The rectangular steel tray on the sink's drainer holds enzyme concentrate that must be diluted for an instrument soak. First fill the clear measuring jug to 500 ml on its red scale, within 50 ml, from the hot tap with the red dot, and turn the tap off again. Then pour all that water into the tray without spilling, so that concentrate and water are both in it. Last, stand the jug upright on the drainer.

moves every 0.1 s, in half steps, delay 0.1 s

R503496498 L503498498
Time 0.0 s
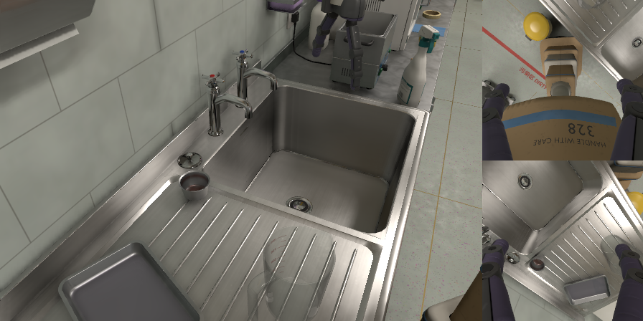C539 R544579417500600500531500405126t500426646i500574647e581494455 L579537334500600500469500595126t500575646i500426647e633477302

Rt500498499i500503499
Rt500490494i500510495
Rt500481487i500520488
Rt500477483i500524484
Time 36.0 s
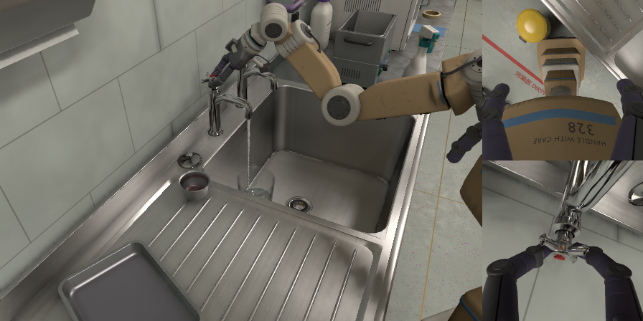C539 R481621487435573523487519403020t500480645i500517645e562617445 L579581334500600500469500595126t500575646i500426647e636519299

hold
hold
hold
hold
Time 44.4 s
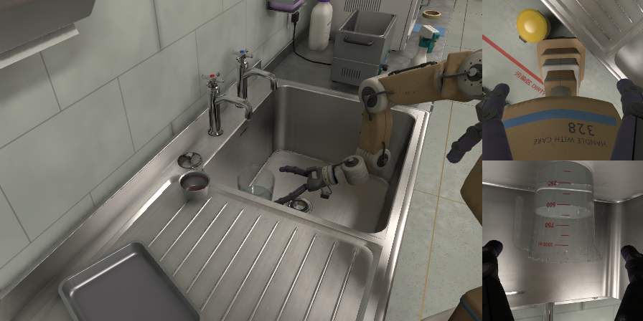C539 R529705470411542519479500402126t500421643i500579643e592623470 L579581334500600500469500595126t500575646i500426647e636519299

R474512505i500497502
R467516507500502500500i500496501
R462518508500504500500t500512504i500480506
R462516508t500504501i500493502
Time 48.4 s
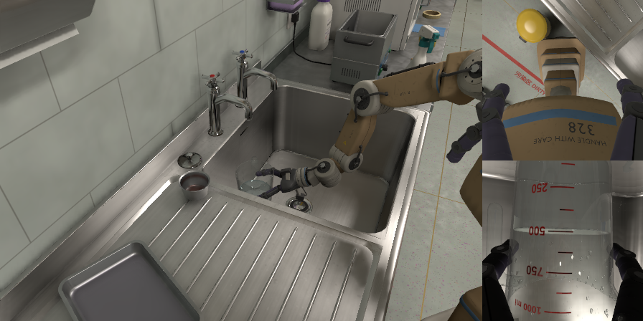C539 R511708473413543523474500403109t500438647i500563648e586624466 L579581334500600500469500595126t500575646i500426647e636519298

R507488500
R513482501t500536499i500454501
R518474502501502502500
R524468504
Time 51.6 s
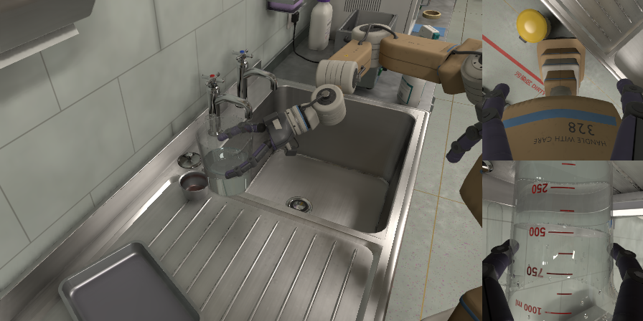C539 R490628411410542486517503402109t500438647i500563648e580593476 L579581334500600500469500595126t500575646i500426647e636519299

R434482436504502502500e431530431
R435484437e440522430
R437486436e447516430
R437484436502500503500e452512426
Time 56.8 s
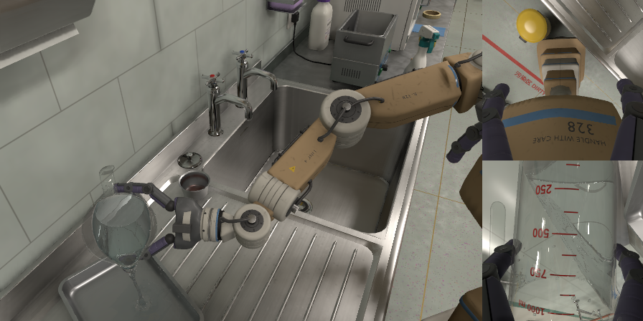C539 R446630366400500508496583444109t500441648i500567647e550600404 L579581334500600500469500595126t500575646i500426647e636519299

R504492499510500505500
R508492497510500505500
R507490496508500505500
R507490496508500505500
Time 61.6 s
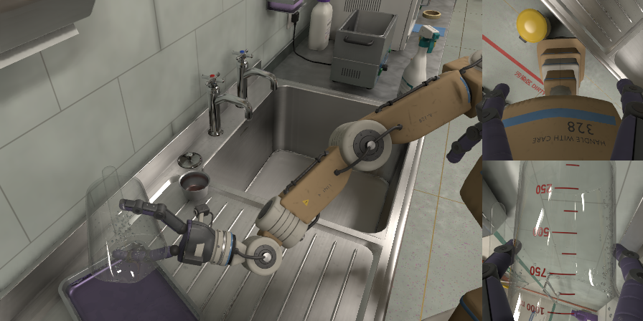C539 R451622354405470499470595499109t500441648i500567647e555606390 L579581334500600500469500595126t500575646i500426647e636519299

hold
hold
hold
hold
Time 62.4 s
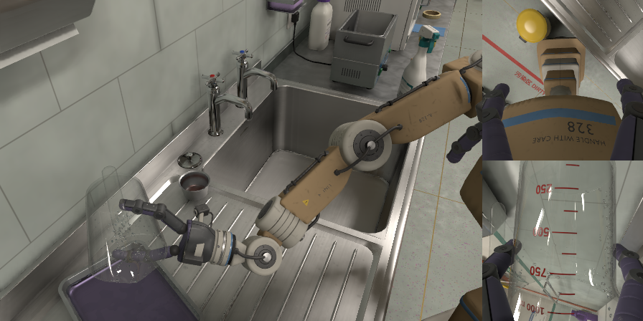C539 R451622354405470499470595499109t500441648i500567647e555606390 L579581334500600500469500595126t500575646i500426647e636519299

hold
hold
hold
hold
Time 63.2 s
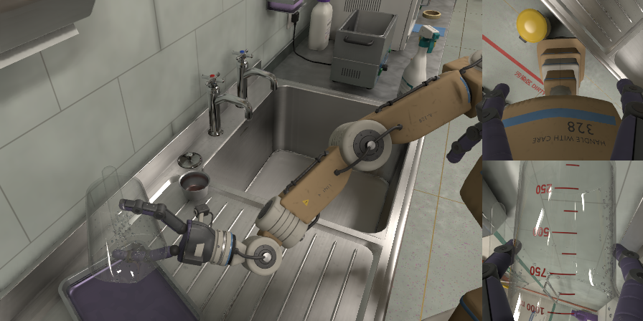C539 R451622354405470499470595499109t500441648i500567647e555606390 L579581334500600500469500595126t500575646i500426647e636519299

hold
hold
hold
R505494504496500498500
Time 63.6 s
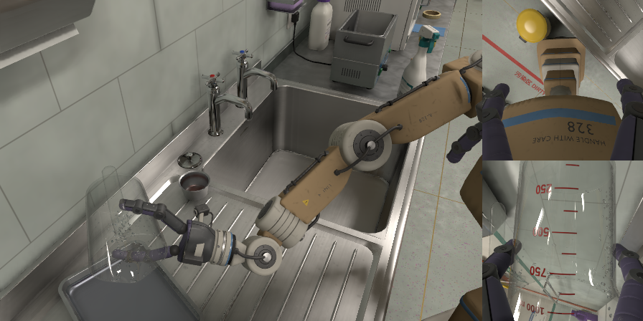C539 R451622354405470499470595499109t500441648i500567647e555606390 L579581334500600500469500595126t500575646i500426647e636519299

R504496507492500495500
R500498512484500494500
R498502516477500491500
R496504519472500487500
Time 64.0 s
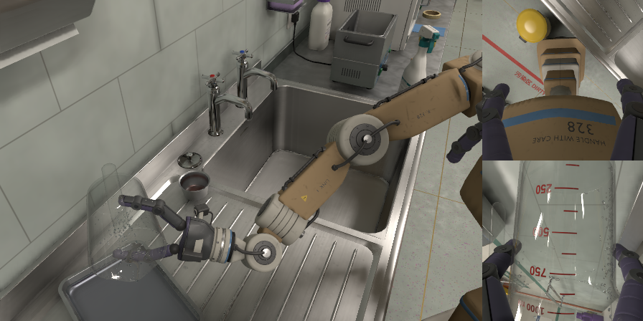C539 R451623356403474502474596490109t500441648i500567647e554604392 L579581334500600500469500595126t500575646i500426647e636519299

R494504523469500485500
R493504526466500484500
R495504525467500486500
R495504525467500486500
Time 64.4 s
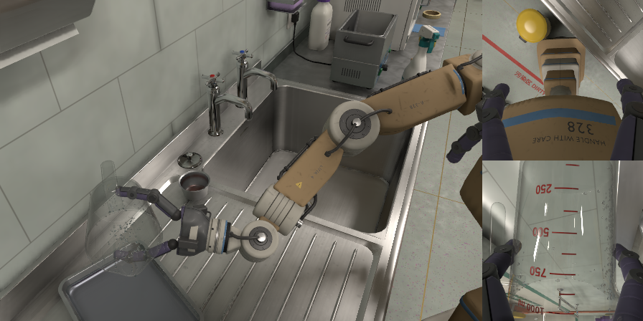C539 R448625361401487507485593467109t500441648i500567647e552602398 L579581334500600500469500595126t500575646i500426647e636519299

R496504524466500484500
R504500521464500485500
R512496518465500487500
R520492516467502486500
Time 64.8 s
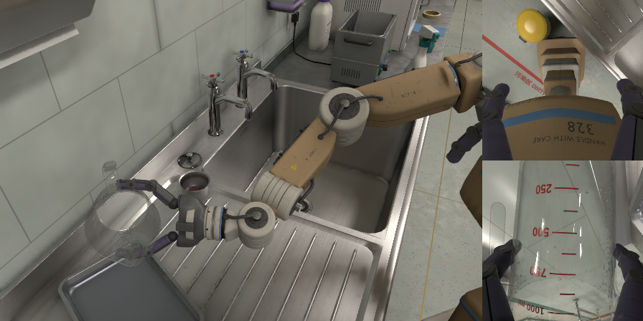C539 R448627367400501509495582443109t500441648i500567647e550600406 L579581334500600500469500595126t500575646i500426647e636519299

R526488514467502486500
R528486513467502486500
R529486512466502484500
R532488512467502486500
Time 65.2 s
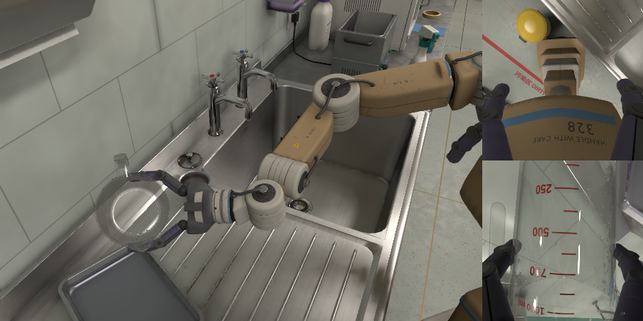C539 R453626370401515508503565424109t500441648i500567647e549599417 L579581334500600500469500595126t500575646i500426647e636519299

R535490513465502487500
R538496514465504487500
R543502510467504486500t500536496i500445498
R547508510467504486500
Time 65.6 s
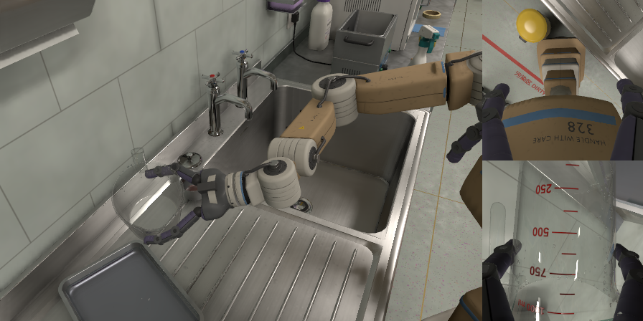C539 R460625373404527505507542410109t500441648i500566647e551603427 L579581334500600500469500595126t500575646i500426647e636519299

R551514512465504487500
R553518511465502487500
R552520509468502488500t500538498i500450499
R544524509472504490500
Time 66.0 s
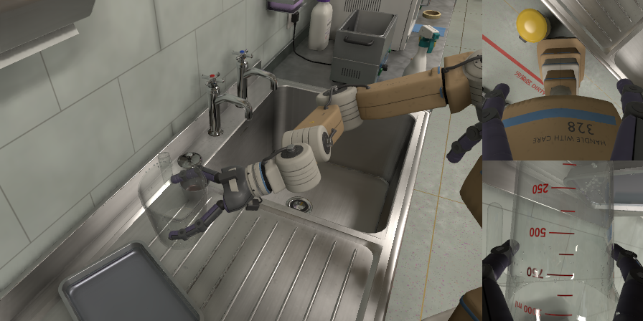C539 R471630376407538498509516402107t500439646i500563647e556614435 L579581334500600500469500595126t500575646i500426647e636519299

R533528507478504493500
R523536502488502496500
R514540500493500497500
R507536500
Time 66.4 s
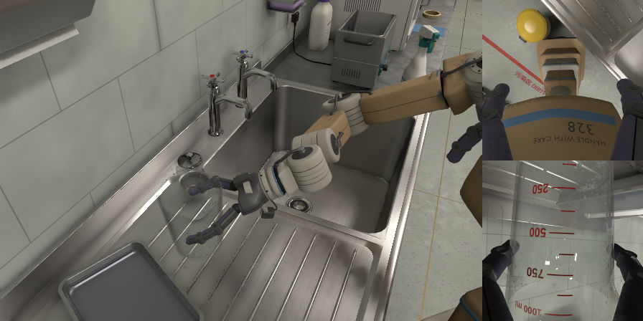C539 R477637377409542494507501400107t500439646i500563647e561621439 L579581334500600500469500595126t500575646i500426647e636519299

R504534499
R503522498
R504514499
hold
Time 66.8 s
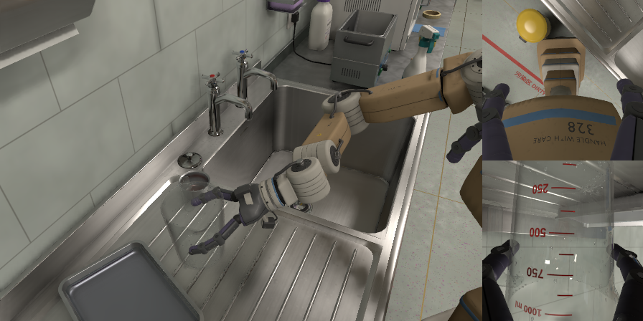C539 R477644377410543494507501400107t500439646i500563647e562620441 L579581334500600500469500595126t500575646i500426647e636519299

R502498499500500500500
hold
hold
Rt500537499i500453500
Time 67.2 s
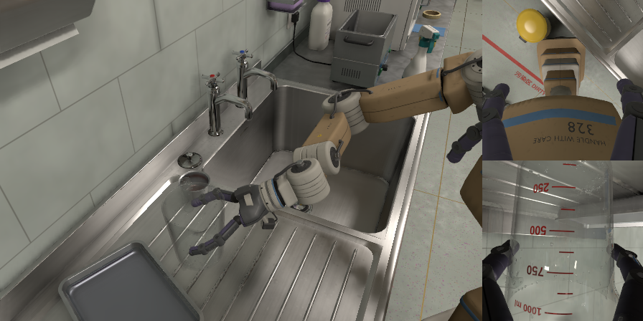C539 R477645377410542494507500400107t500439646i500563647e562620441 L579581334500600500469500595126t500575646i500426647e636519299

Rt500518501i500477503
Rt500499500i500500501
Rt500498500i500502501
Rt500496500i500503501
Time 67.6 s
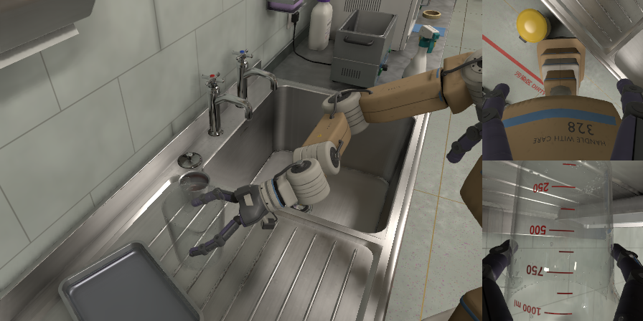C539 R477645377410543494507501400112t500436645i500565647e562620441 L579581334500600500469500595126t500575646i500426647e636519299

Rt500490500i500510499
Rt500486498i500517495
Rt500490498i500515494
Rt500493498i500504498
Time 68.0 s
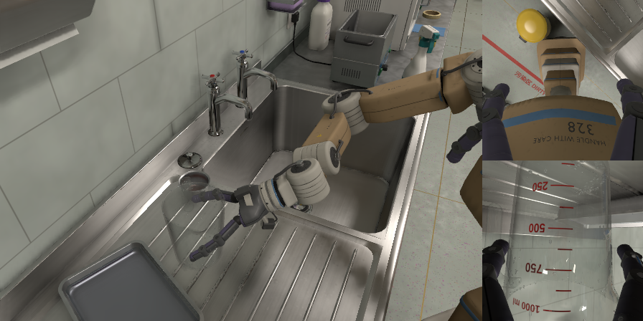C539 R477645377410543494507501400126t500424645i500579645e562620441 L579581334500600500469500595126t500575646i500426647e636519299

Rt500498499
hold
Ri500498501
hold
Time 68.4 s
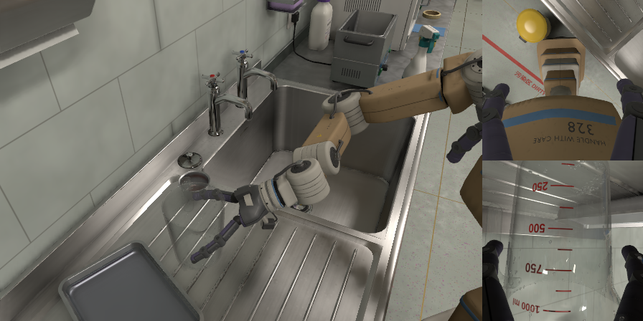C539 R477645377410543494507501400126t500421643i500580643e562620441 L579581334500600500469500595126t500575646i500426647e636519299

R506494498
R513488498
R526482500
R537474502
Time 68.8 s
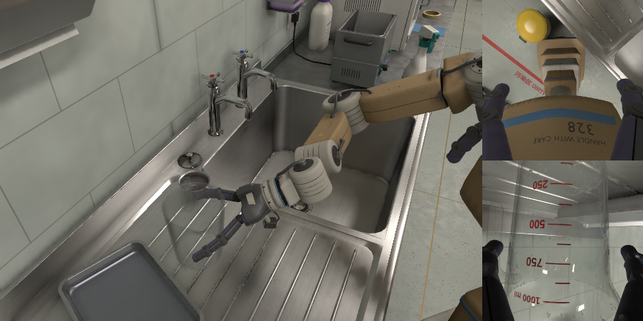C539 R479644377410543494507501400126t500421643i500579644e562620441 L579581334500600500469500595126t500575646i500426647e636519299

R549468502
R556462502
R558458501
R558454501
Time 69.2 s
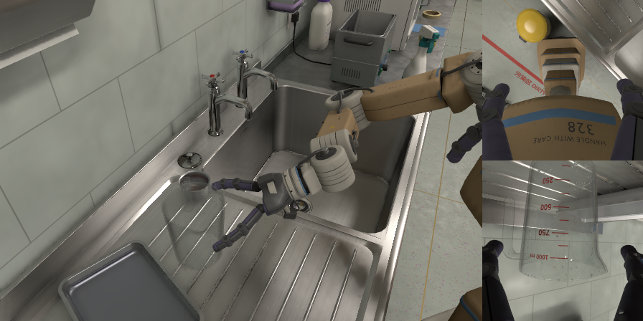C539 R490637378410543493507500400126t500421643i500579644e564621445 L579581334500600500469500595126t500575646i500426647e636519299

R550450500
R546442501
R539440501
R532444501
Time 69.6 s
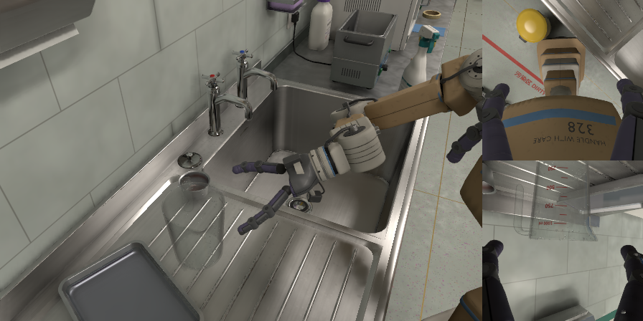C539 R500626379410543493508500400126t500421643i500579644e568628442 L579581334500600500469500595126t500575646i500426647e636519299

R524454501
R516468499
R509480499
hold
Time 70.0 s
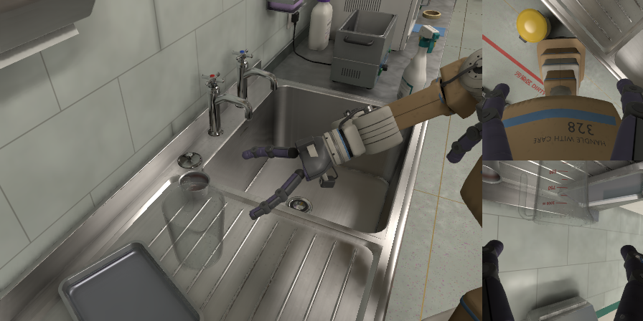C539 R504618379410543493507501400126t500421643i500579644e568631437 L579581334500600500469500595126t500575646i500426647e636519299

hold
hold
hold
hold
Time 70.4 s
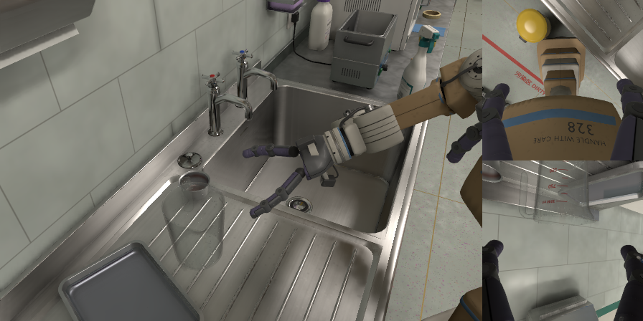C539 R504617379410543494507501400126t500421643i500579644e568631437 L579581334500600500469500595126t500575646i500426647e636519299

R501496497
R499496496
hold
R503498498
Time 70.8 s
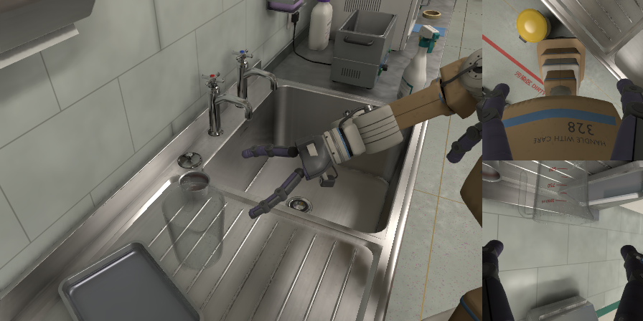C539 R504617379410543494507501400126t500421643i500579644e568631436 L579581334500600500469500595126t500575646i500426647e636519299

hold
hold
hold
hold
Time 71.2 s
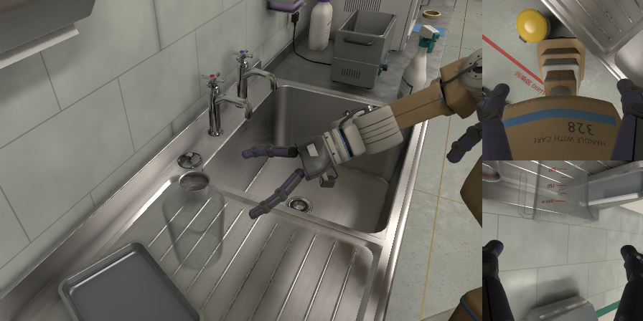C539 R504617379410543494507501400126t500421643i500579644e568631437 L579581334500600500469500595126t500575646i500426647e636519299

hold
hold
hold
hold
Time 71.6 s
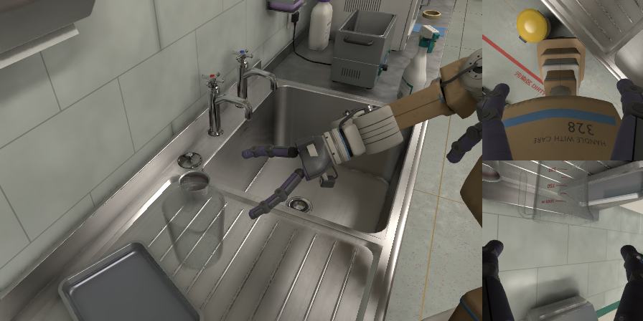C539 R504617379410543494507501400126t500421643i500579644e568631437 L579581334500600500469500595126t500575646i500426647e636519299

hold
hold
hold
hold
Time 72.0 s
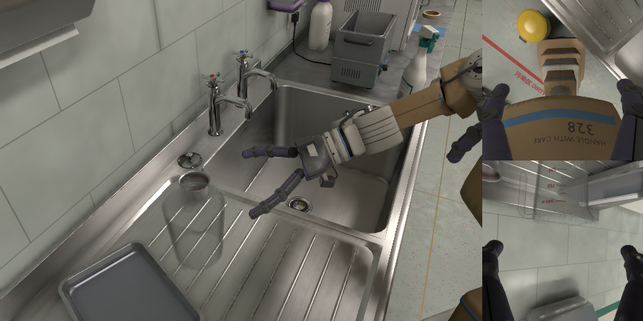C539 R504617379410543494507501400126t500421643i500579644e568631437 L579581334500600500469500595126t500575646i500426647e636519299

hold
hold
hold
hold
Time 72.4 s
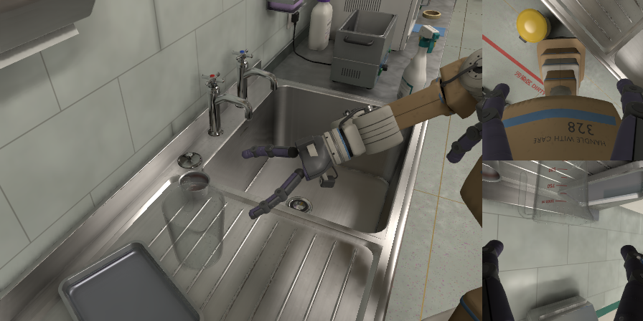C539 R504617379410543494507501400126t500421643i500579644e568631437 L579581334500600500469500595126t500575646i500426647e636519299

done
